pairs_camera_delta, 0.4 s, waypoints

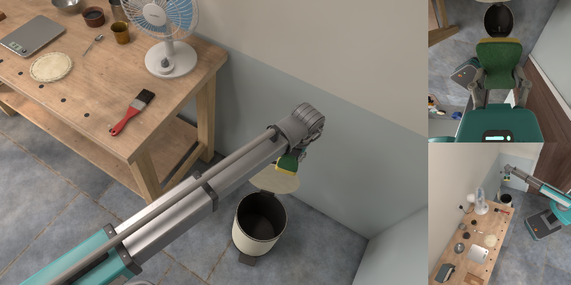R 237 43 960, -1 53 85, 95 27 -15, 49. Camera 1769, 1 -52 -85

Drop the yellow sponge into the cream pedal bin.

position x=+0 y=+24 z=+39 grip=-1
